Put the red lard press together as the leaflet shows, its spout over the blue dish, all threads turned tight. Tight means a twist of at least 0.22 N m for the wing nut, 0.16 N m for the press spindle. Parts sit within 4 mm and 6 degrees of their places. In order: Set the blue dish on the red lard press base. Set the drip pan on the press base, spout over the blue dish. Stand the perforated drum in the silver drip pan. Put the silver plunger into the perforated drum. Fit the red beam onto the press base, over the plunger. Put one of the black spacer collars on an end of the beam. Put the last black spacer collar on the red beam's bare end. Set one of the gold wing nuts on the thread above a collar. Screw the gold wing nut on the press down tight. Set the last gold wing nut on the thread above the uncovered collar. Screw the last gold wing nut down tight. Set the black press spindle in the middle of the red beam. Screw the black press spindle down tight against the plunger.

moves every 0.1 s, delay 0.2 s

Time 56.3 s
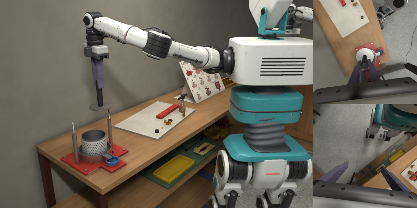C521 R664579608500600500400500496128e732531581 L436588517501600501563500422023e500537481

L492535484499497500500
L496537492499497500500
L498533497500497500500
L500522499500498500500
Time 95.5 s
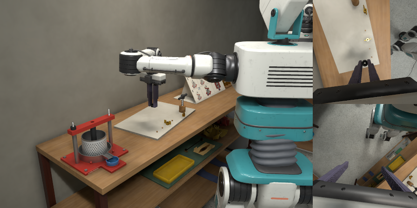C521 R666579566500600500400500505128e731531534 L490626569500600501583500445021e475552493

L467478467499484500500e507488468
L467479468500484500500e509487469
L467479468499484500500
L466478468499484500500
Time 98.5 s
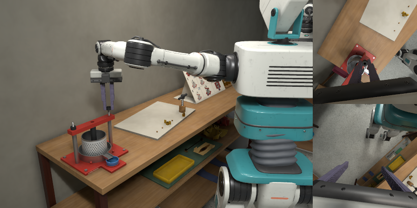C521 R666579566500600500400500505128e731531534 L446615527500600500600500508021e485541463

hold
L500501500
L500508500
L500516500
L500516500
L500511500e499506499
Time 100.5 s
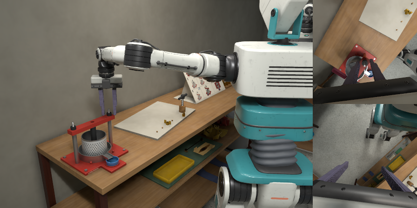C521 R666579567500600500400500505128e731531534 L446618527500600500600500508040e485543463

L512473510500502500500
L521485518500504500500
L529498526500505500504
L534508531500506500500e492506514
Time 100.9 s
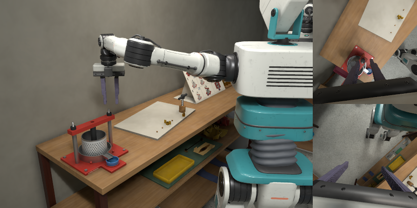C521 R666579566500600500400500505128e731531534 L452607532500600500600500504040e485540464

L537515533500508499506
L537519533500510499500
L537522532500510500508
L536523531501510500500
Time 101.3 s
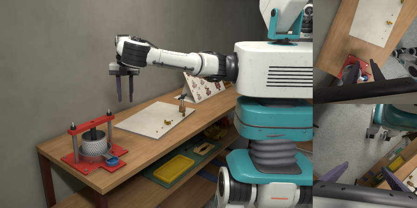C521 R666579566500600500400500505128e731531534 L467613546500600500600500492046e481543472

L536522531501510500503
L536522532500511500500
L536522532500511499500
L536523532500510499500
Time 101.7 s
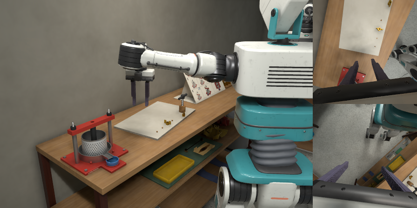C521 R666579566500600500400500505128e731531534 L484623560499600500597501476051e477548486

L536522532501510500503
L536522531501510500500
L535522531501509500500
L534523530500508500500
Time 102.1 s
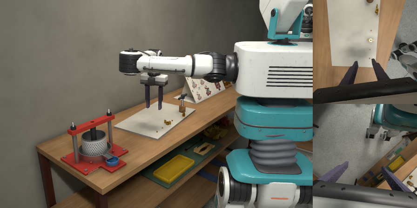C521 R666579567500600500400500505128e731531534 L500633574500600500592500461054e475559503

L529524525500506500500
L521525518501505500500e507514523
L513522512
L506515507501502500500
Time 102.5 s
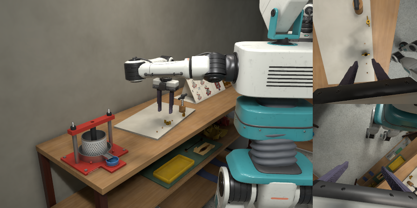C521 R666579567500600500400500505128e731531534 L513645586500600500587500451054e479569519

L502509502
L500503500
L500501500
L500500500
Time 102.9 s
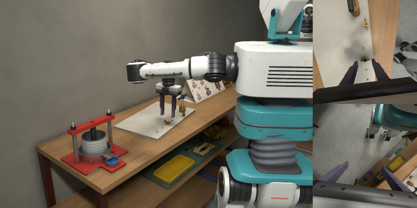C521 R666579566500600500400500505128e731531534 L514648587500600500587501450054e479571521

hold
hold
L500508499500501500500
L499516498500502500500
L499520499500502499500
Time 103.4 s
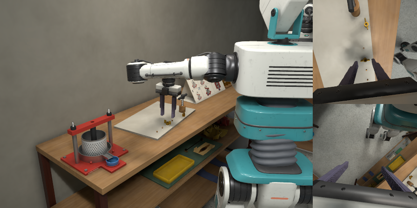C521 R667579566500600500400500505128e731531534 L514650587499600501587501450054e479571521

L500519500
L501515500
L500510500
hold
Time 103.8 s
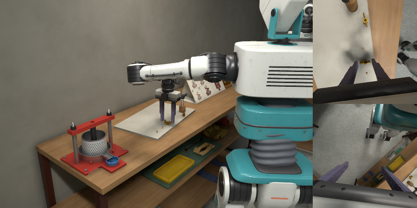C521 R666579567500600500400500505128e731531534 L514658587500600500586500448054e480573521

L500501500
L500500500500500500460
L500500500500500500460
L500500500500500500460
hold
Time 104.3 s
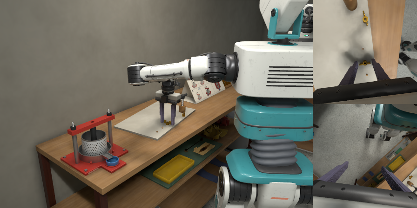C521 R666579567500600500400500505128e731531534 L514659586500600500586500448054e480573521

L500500500500500500460
hold
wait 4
L500488500
L499475499
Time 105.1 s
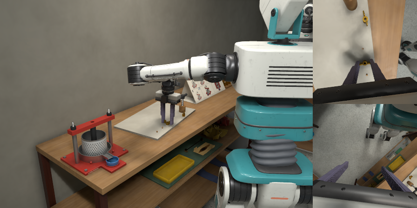C521 R666579567500600500400500505128e731531534 L514659586500600500586500448041e480573521

L496464496500498500500
L491459491500495500500
L481463481499491500500
L471470471499488500500
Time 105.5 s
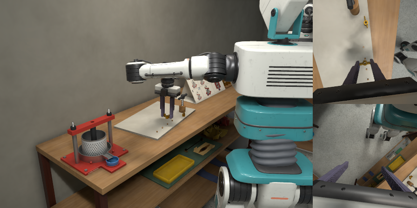C521 R667579567500600500400500505128e731531534 L512644585500600501588500452041e478568517

L466474467499485500500
L465476465499483500500
L464478465500482500500
L464478465500480500500
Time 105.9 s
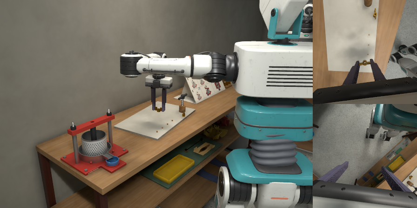C521 R666579566500600500400500505128e731531534 L498632571500600500596500472041e475556499

L464478465499479500500e507480459
L464478465499478500500e509484462
L464478466500477500500
L464477465500477500500
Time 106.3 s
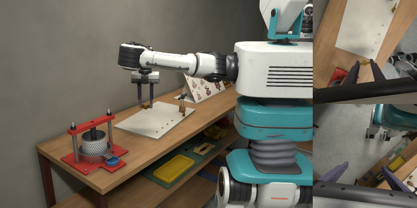C521 R666579567500600500400500505128e731531534 L482622555500600501600500504041e478546480

L464477465499477500500
L464478465499476500500
L464479465499476501500e512492479
L464480464499476501500
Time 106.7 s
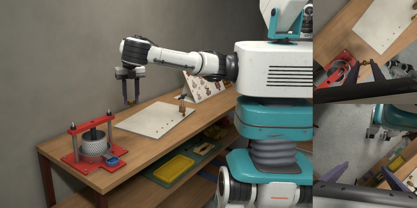C521 R666579567500600500400500505128e731531534 L466612539501600501592499540041e484539466

L463483464500477500500
L462487463500478500500
L461489463499478500500
L461490463499479501500
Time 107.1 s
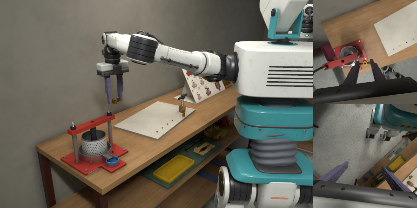C521 R666579566500600500400500505128e731531534 L449604523501600501572499570041e489536459

L461491463499480501500e502500498
L461490462499481501500e499502501
L462491463500483500500
L463493465500486501500
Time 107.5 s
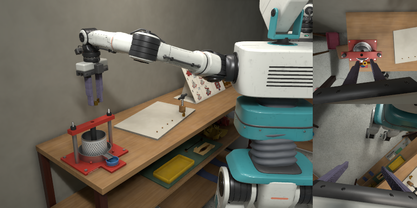C521 R667579566500600500400500505128e731531534 L432600506501600501547499589041e490536458

L469500470499489501500
L476507477499492501500
L485510487499495501500
L493510494499497501500
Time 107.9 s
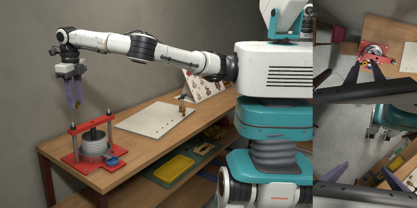C521 R666579567500600500400500505128e731531534 L419600493501600501530499596041e487537462

L498506498
L500502500
hold
hold
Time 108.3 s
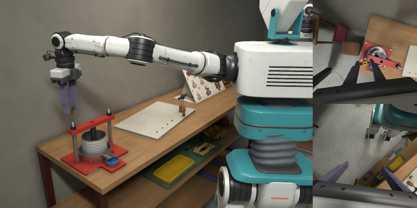C521 R666579567500600500400500505128e731531534 L417602491500600500527500596041e486538462

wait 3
L500508501
L500515501
L499517502
L499515501
L500512501
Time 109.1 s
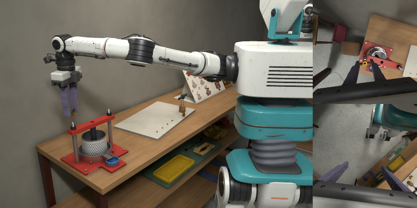C521 R666579567500600500400500505128e731531534 L417607491500600500527500596041e486540462

L500509500
L500508500
L500507500
hold
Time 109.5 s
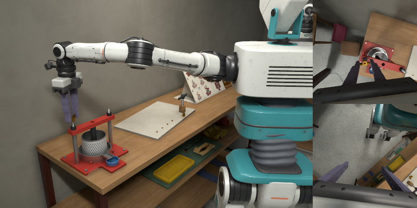C521 R666579567500600500400500505128e731531534 L417612492500600500527500596041e486542462

hold
hold
L500505500
L500510500
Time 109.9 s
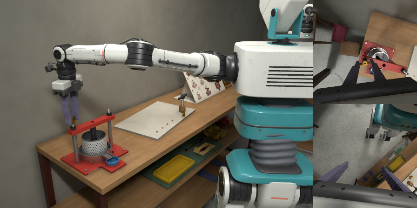C521 R666579567500600500400500505128e731531534 L417613492500600500527500596041e486542462

L500507501
L500502500500504500500
L500502500500523500500e498506499
L500502500500543500500
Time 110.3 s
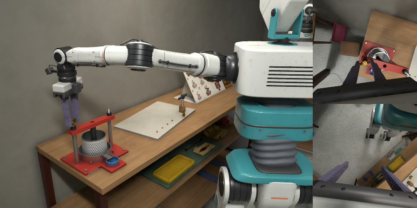C521 R667579566500600500400500505128e731531534 L417616492500600500529500596041e486543462

L500502501500552500500
L500502501500550500513
L500502500500532500500
hold
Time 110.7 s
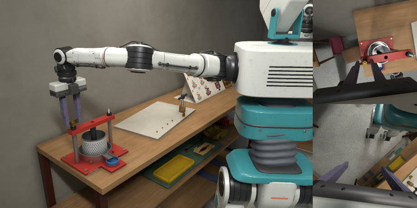C521 R667579566500600500400500505128e731531534 L417616492500600500579500562041e485545461

hold
hold
hold
L501499498
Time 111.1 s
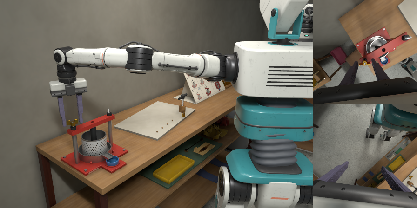C521 R666579567500600500400500505128e731531534 L417616492500600500589500546054e485545461

L504499490
L503499481e506503488
L488498477
L470499477
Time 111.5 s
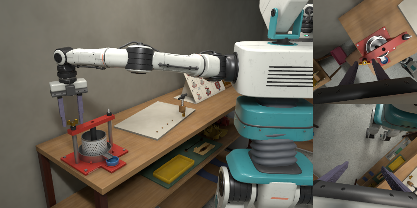C521 R667579567500600500400500505128e731531534 L418616487500600500589500546054e487546458

L468501492500502500500
L476501512499503500500
L484500525499503500500
L489500530500503501500
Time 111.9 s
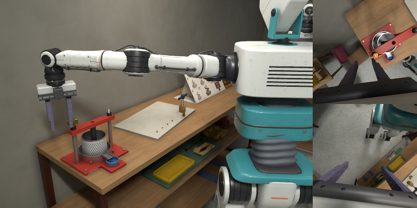C521 R666579566500600500400500505128e731531534 L407616483500600501589499545054e480549471

L500500527500503501500
L515500518500502501500
L523500510501502500500
L523500496501503499500
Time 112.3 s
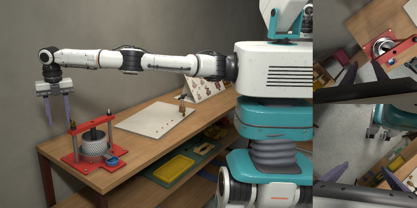C521 R666579567500600500400500505128e731531534 L405616494500600500591500541054e479548474

L518500483500503499500
L512500473500503500500
L503500471500503500500e508503484
L486500477500503499500
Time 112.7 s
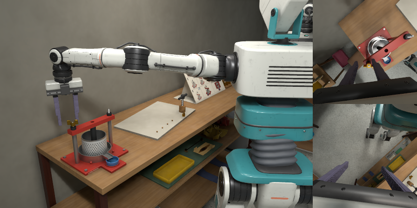C521 R666579567500600500400500505128e731531534 L414616491500600500593500537054e485546462

L472501489500503499500
L474501507499504500500
L482500522499504501500
L490500529500503501500
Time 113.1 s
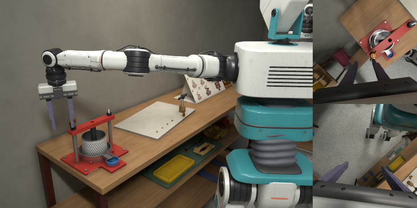C521 R666579567500600500400500505128e731531534 L406616484501600500595499531054e480550472

L497500530500503501500
L510501523
L522500513500502500500
L525499499501503500500
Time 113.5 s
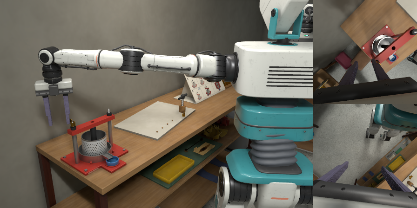C521 R666579567500600500400500505128e731531534 L404616495500600500596500527054e478549477

L520500486501503500500
L511500475500503499500
L505500470500503499500e506503484
L492500474500503499500
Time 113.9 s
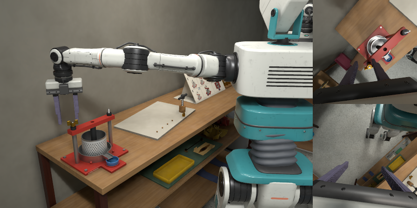C521 R667579567500600500400500505128e731531534 L413616492499600500597501523054e484546464

L476500486500503500500
L472501501500503500500
L479501516499503500500
L489501527499503501500
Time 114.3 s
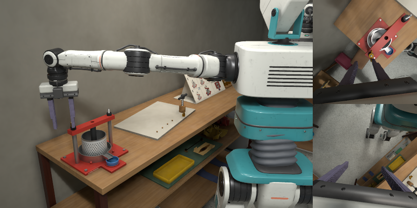C521 R667579566500600500400500505128e731531534 L408616484500600501598500519054e480550471

L496500532500503501500
L506500527500503501500
L519500515500503501500
L527500503501503500500
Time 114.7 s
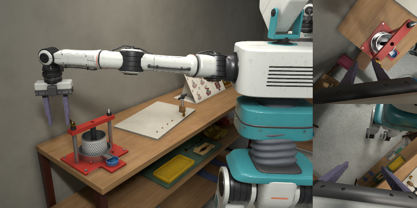C521 R666579566500600500400500505128e731531534 L404616495500600500599500514054e478550479

L522500490501503499500
L512500478500503499500
L504500472500503499500e507502484
L496500471500503499500
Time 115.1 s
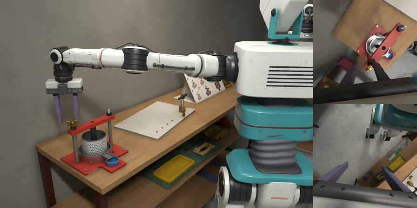C521 R667579567500600500400500505128e731531534 L413616494499600500600501509054e483546465

L482500482500503500500
L472500496
L476501511499503500500
L487501523499503500500
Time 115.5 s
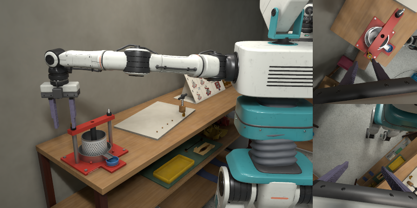C521 R667579566500600500400500505128e731531534 L409616485500600501600500504055e480549470

L497500530500503501500
L503500532501503501500
L514500523500503501500
L526500508500503500500
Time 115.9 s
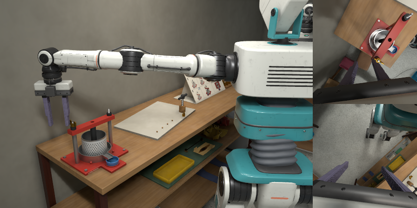C521 R666579566500600500400500505128e731531534 L404616494500600500600500500054e478550479

L526500492501503500500
L516500481501503499500e512499473
L504500474500503499500e506503485
L496500470500503499500
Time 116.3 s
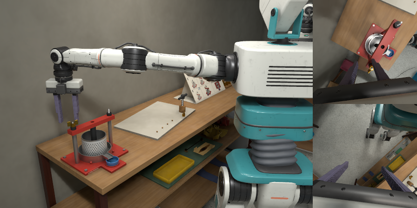C521 R667579566500600500400500505128e731531534 L413617496499600500600501495054e483547465

L491500476500503500500
L490500491500503500500
L499500504
L513500509500501500500
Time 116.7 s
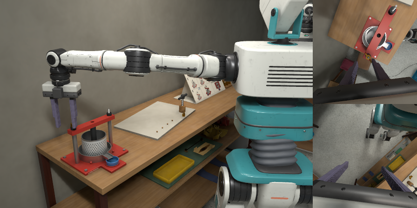C521 R667579566500600500400500505128e731531534 L411617486500600501599500490054e483548465

L518500511
L513499512
L506500511
hold
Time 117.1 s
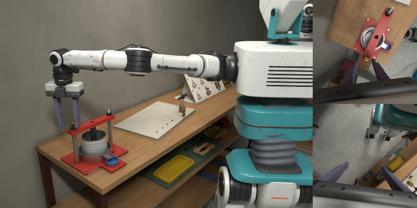C521 R667579566500600500400500505128e731531534 L416617490500600500599500489054e485546461

hold
L500500500500500500460
L500500500500500500460
L500500500500500500460
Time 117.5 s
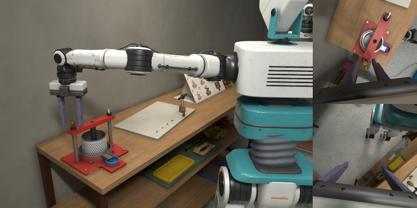C521 R666579566500600500400500505128e731531534 L417617492500600500599500489054e485546461

L500500500500500500460
L500500500500500500476
hold
hold
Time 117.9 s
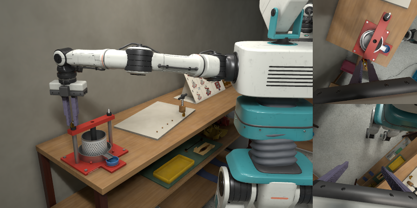C521 R666579566500600500400500505128e731531534 L417617492500600500599500489017e485546461

hold
L500500500500504500500
L500500500500520500500
L500500500500536500500
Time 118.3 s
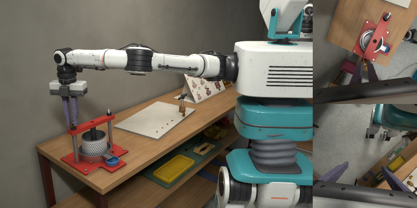C521 R666579567500600500400500505128e731531534 L417617492500600500599500488017e485546461

L500500500500542500500e498507500
L500500500500543500500
L500500500500543500500
L499500500500539500500
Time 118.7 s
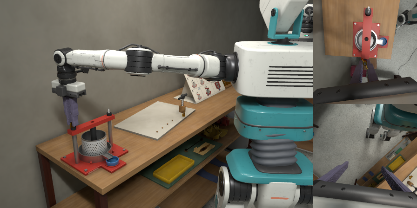C521 R666579567500600500400500505128e731531534 L417617492500600500580500440016e485548460

L500500500500524500500
hold
hold
L500500501500502500528
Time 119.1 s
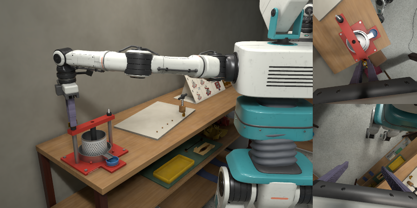C521 R666579567500600500400500505128e731531534 L417617492500600500547500412016e485548461

hold
hold
L500500500
hold
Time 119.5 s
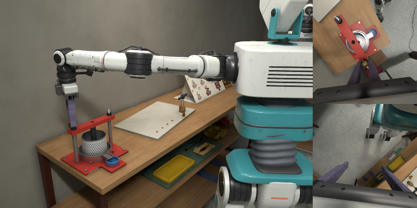C521 R666579566500600500400500505128e731531534 L417617492500600500546500411044e485548461

L500493500
L501482500
L504475504
L510474510500501500500
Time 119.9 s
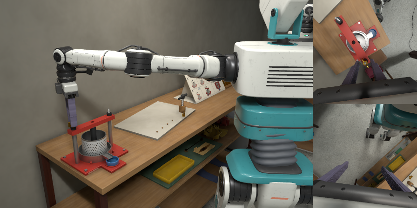C521 R666579567500600500400500505128e731531534 L417613492500600500545500411044e485547461

L519481519500503500500e505493494
L528491528500504500500e506497491
L534499535500504500500e505499492
L537502537500505500503
